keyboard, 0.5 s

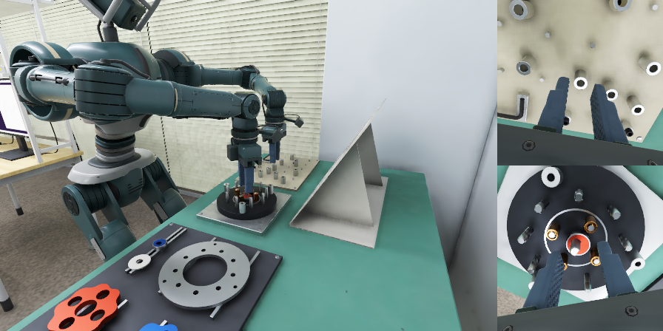R -17 297 647, -2 100 0, 34 1 -94, 37. L 84 315 910, 0 100 0, -47 0 -89, 25. Base. Camera 363, -1 35 94, 100 3 0

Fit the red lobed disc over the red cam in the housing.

R> a65 r11 s90 q1 z22
